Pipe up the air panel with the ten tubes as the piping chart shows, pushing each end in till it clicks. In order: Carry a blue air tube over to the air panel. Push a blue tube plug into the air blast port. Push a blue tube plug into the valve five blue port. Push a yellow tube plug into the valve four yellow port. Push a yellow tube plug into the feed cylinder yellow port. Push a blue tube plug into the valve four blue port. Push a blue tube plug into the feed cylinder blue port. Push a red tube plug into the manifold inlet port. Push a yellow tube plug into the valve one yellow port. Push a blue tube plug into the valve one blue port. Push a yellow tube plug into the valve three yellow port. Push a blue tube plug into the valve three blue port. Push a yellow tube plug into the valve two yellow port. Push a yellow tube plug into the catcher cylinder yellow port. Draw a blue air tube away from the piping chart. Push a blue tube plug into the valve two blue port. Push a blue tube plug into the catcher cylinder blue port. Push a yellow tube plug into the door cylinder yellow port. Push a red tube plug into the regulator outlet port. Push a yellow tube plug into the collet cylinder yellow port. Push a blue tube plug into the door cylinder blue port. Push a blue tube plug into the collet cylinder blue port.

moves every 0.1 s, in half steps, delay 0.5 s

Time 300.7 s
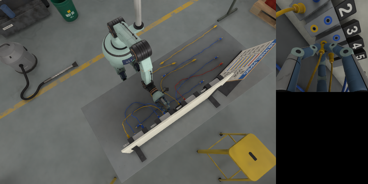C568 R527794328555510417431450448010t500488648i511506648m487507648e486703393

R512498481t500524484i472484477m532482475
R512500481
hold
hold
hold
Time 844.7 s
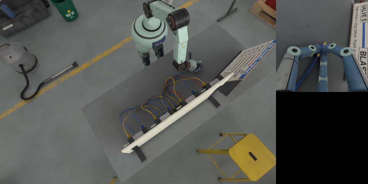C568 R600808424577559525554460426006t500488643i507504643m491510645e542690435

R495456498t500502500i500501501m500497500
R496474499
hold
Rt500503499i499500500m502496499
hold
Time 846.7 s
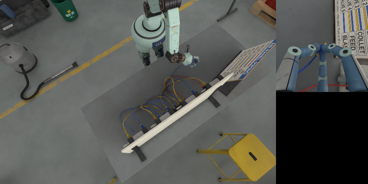C568 R586782419580558512534472410008t500486646i507504644m490509646e527668448

R493468481508522499500
R496468482506522498500
R498470482506522498500
R498470482506524498500
R500472483506524498500
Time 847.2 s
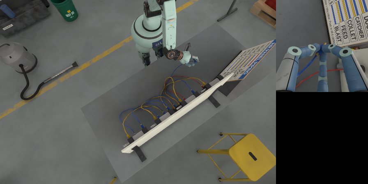C568 R582772413582557501515480403008t500486645i507504644m490509646e523661454

R503472484506522498500
R505472483506522498500
R504474482504524499500
R506474481504524499500
R510476481504522499500
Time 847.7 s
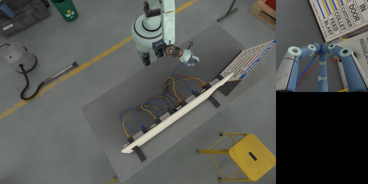C568 R581763408582556487494486401008t500486645i507504644m490509646e521656462

R512476481501524497500
R515478478501524497500
R519480476501524497500
R524482472501524497500i499499499m503497498
R527482469499524498500t500501500i498498499m504497498
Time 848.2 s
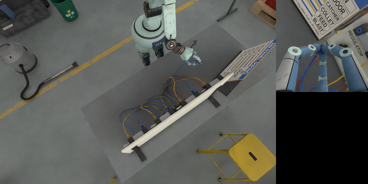C568 R582756403578556473473491404008t500487645i507504644m490509646e521651469

R532484465499524498500t500497502i503502502m498501501
R537488460499522498500t500500501i499500500m501499500
R541494454500516500500t500504498i494497497m505497497
R540500450500510500500t500499500i501501501m498501501
R536506451501506502500t500502499i498499499m502499499
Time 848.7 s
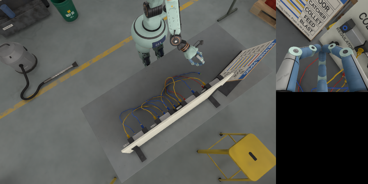C568 R586750396572554457452494412004t500489644i507504644m492506645e523649474

R527508461t500498501i502502501m498502501
R514506478500500500500t500502500i497499499m503499499
R504500492500498500500t500504498i493497496m507497496
Rt500506498i492495496m508495496
Rt500505498i493496496
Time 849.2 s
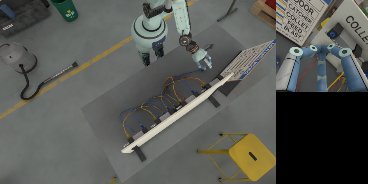C568 R596748384564554446438495422001t500490645i506503644m493504644e528652472

Rt500500501i499500500m501500500
Rt500497502i502502502m497502502
Rt500499500i499500500m500501500
Ri500501500m500501500
Rt500497500i504502500m497502500
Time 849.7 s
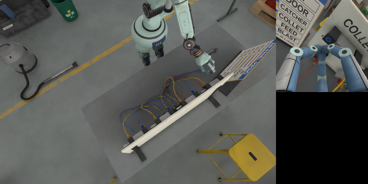C568 R599749379564555446438495422000t500491644i506503644m493503644e531654468

Rt500494501i507504501m494504501
Rt500494501i507504501m494504501
Ri505503501m496503501
Rt500496500i505503501m496502501
R496502512499494503500t500494500i506504500m494503500
R493504528497488503500i505503500m494503500
R489518542495480504500m496502500
R488534549494472506500
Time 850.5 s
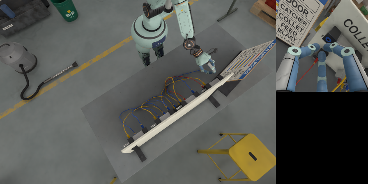C568 R599749379564555446438495422013t500485646i512507646m488507646e531654468

R486544550494468508500
R486548545494466506500
R488550544492464507500
R489548540489464506500
R492546537491464505500
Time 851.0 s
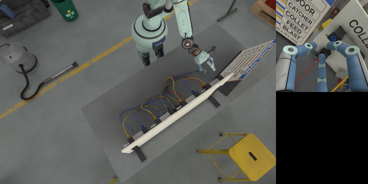C568 R598751384567555450445492417028t500478646i519511646m481511646e530653469

R490548533491464505500
R492550531489464504500
R492550532489464504500
R494550530491464503500
R494554530490464501500
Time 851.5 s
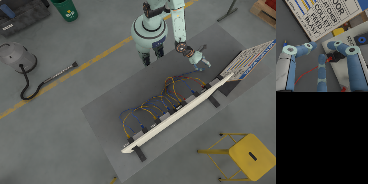C568 R595763397576557468475481405029t500478646i520511646m480511646e529657463

R497558527487464500500
R498562524487464500500
R500568523489466500500
R504568518491470499500
R508562512494478500500
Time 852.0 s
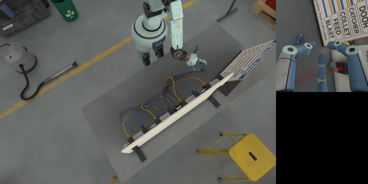C568 R593777406580559489508471405029t500478646i520511646m480511646e530664452

R512550509496488499500
R508528506498494501500
R504510501
hold
R500500500
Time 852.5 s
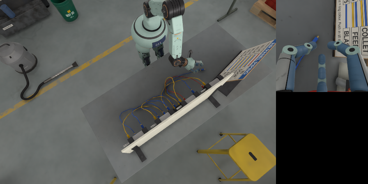C568 R593794413581558509537461416029t500478646i520511646m480511646e533678440

hold
R513502500
R530508500
R540520501500502500500
R542530500
R530532500
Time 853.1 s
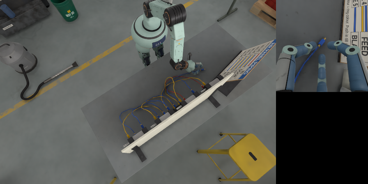C568 R595801414580559513543460419029t500478646i520511646m480511646e536684437

R515530499t500503500i497498500m502499500
R504520501t500511500i490494500m509494500
R502518499t500508502i490494500m507494501
R502516499t500497502i498499499m498497501
R501514497t500496500i497498497m500494498
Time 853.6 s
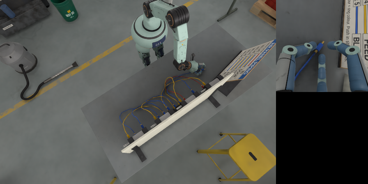C568 R603805414580559512542460419029t500478646i520511646m480511646e541688436

Rt500499499i494497495m504491495
Rt500500499i493496495m505491495
R499510498t500502500i494496497m506490496
R499508498
R499506498
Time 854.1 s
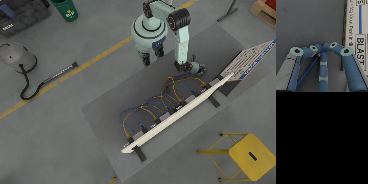C568 R604808414580558512542460419010t500491645i511506647m489512647e543691435

hold
R501506497
hold
R499504498
hold
R499502498
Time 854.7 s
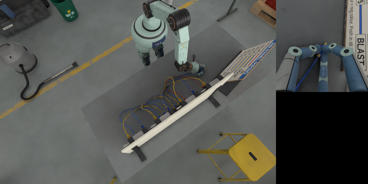C568 R605808414580558512542460418007t500490643i508504643m490512645e543691435

R500498500
R500490500i497500499m506492496
R499482498i500501500m505493497
R496470499t500503499i503503502m502495498
R494458500t500503498i504502502
R493452498t500501500m499497500
R495454498i502501501
R496470499
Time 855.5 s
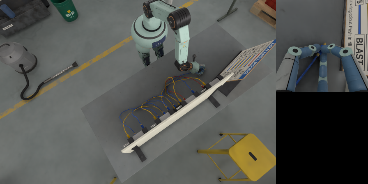C568 R605807414580559512542460418006t500488645i506503642m490510645e543690436

R498490501t500503499i499500500m502497499
hold
hold
R494476496500496494500
R487454492502494487500
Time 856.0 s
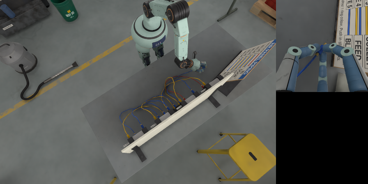C568 R603796414580559512542460418010t500487646i510505644m489509646e540682440

R481442490505494483500
R482438485504494482500t500504498i498499499m504497498
R485436482504494482500t500505498i497498499m505496498
R486436479504496482500t500506497i496498498m506496497
R489438476504502482500t500507497i496498498m506495497
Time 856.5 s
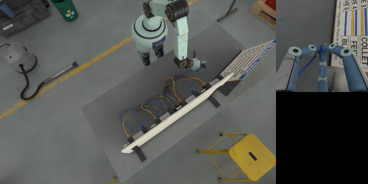C568 R603792413582556513542458419009t500487646i509505644m489510646e539680441

R491440474504504482500t500507496i497498498m506494496
R494442470502506482500t500508496m507493496
R498444469503508484500t500504498i501500501m503495498
R498450471504510486500
R498460475502508487500
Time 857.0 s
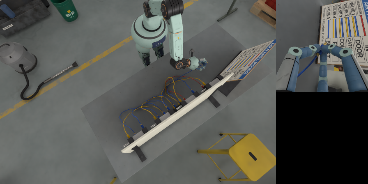C568 R598774409589542518538455419006t500488645i506504643m490511646e531675442

R499476485t500502499i502500501m502496499
R501492496501502497500t500501499i503501501m501497499
Ri502501501m501496499
Rt500502499i500501500
R501498497499500498500i499500500m502496499
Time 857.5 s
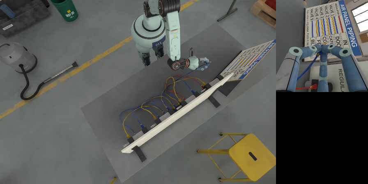C568 R597759401595528513525452416006t500489645i506504643m490511646e527672443

R507480491501502496500
R514460485500504494500
R519448483499502492500
R521446480501502491500
R519450483502502493500
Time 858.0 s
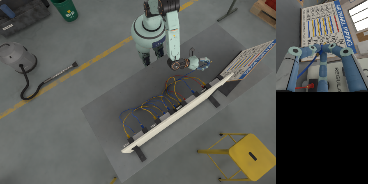C568 R597757400596526512523452415008t500488645i508505644m490510646e526672443

R516460486500500494500
R510476492
hold
hold
hold
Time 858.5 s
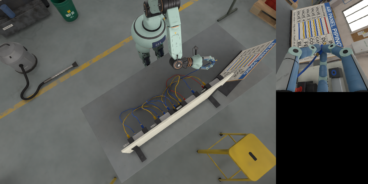C568 R602745395598520510518451415007t500488645i507504644m489510647e527669446

hold
hold
hold
R497502499496506501500
R495504498493512505500
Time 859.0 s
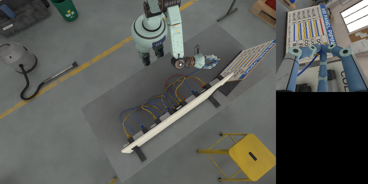C568 R603741394598518510517450415007t500488645i507504644m489510647e527668447

R496504499491516505500
R496504499490518508500
R495506498488518508500
R495506498490518508500
R496506499490518508500
R497504499491518510500
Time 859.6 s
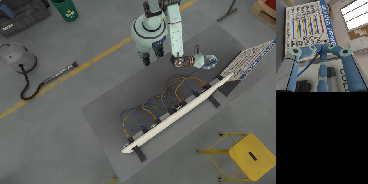C568 R603741393598520503513448416007t500488645i507504644m489510647e527667448

R497504497491518510500
R497504497493518509500
R497504497493518509500
R497506497493518509500
R496504495493520509500
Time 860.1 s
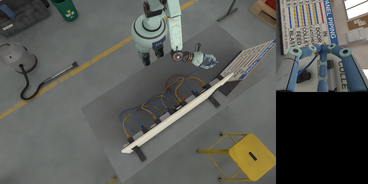C568 R601743393595526485503441420007t500488645i507504644m489510647e526661455

R498504494493520509500
R498504494493520511500
R498504494495520510500
R498502494495518510500
R498504494495518510500
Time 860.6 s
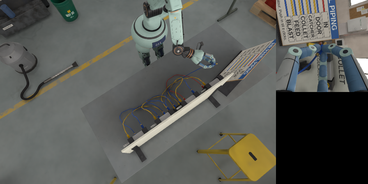C568 R600745391589532467495435424007t500488645i507504644m489510647e527657461

R499504496497518510500
R499502496498514507500
R499500498498508505500
hold
hold
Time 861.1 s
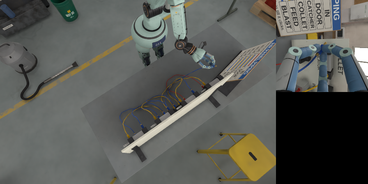C568 R599746389578538451489430429007t500488645i507504644m490510647e528654467

hold
hold
hold
R501502496501508502500t500501500m502496498
R501504491501514504500t500501500i499499499m502496498
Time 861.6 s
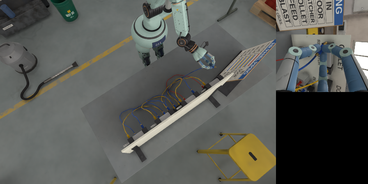C568 R598747388572540444486429431007t500488645i507504644m490510647e529653470

R503504490500516506500t500500502i502501502m500498501
R503504490501518508500t500498501i500500501m500499500
R503502490501520510500t500502499i496498498m505497498
R503502490501520508500t500499500i500501500m500500501
R502502495499514504500t500503500i497498499m503498499
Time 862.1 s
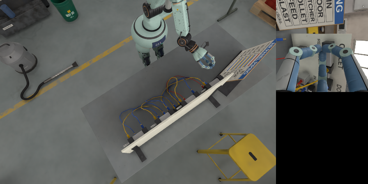C568 R598747388570541441484429432003t500490644i507504644m492506645e530652471

R501502497t500506498i494496496m506497496
Rt500498501i502501501m499501501
Rt500499500i500500501m501500500
Rt500498501i502502502m498502502
Rt500501500i499500500m501500500
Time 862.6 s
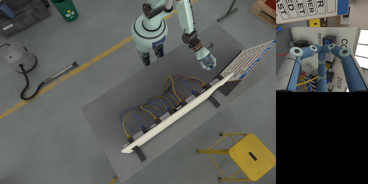C568 R599748385556546431478428434002t500490645i507504645m492504645e532652473

Rt500499500i500501500m499501500
Rt500497500i503502500m497502500
Rt500494501i506503501m494504501
Rt500494501i506503501m494504501
hold
hold
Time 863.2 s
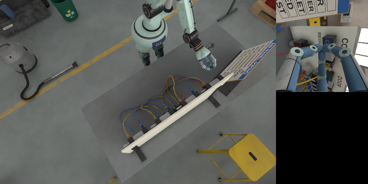C568 R599748385555546431477428434003t500490646i508505646m492505646e533652473

Rm499500500
Rt500498500i502501500m498501500
R501512502502500499500t500494500i506503500m494503500
R504526505506502498500
R507552508511502496500m496502500
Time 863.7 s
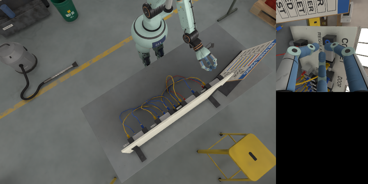C568 R599748385555546431477428434016t500484647i513508647m487508647e533652473

R510580509514502493500
R509598507520504491500
R509606507524504489500
R508608506524504489500
R508610504524504489500
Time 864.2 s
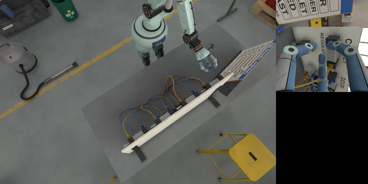C568 R599752386555547432476430432028t500478647i519511647m481511647e534653472

R509606501522504490500
R512596498518502491500
R513580495513500493500
R512556492508500497500
R506532494
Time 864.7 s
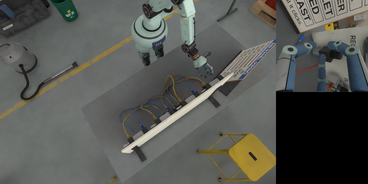C568 R602780388558555440468447421030t500477647i520511647m480511647e544665458

R501512497
R500502500
hold
hold
hold
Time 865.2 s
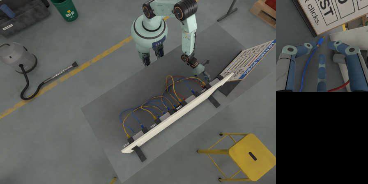C568 R605801386560559446464459416030t500477647i520511647m480511647e551682446

R511502488t500509500i492496500m507496500
R523504475500498500500t500502499i497498499m503498499
R531512468500496500500t500506498i492496497m507496497
R530518470500496500500t500505500i495497500m504497500
R521522480t500503501i497498501m502499501
R510520492500498500500t500503501i498499501m502499501
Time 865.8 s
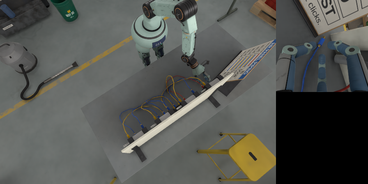C568 R606802386560559446464459416029t500477647i520511647m480511647e551684445

R501512497t500501500m501500500
R496504501t500504498i494497497m505497497
R489500510t500506497i492496496m507495496
R479500520500498500500t500503499i496498498m504497498
R474500528500496500500m502497499
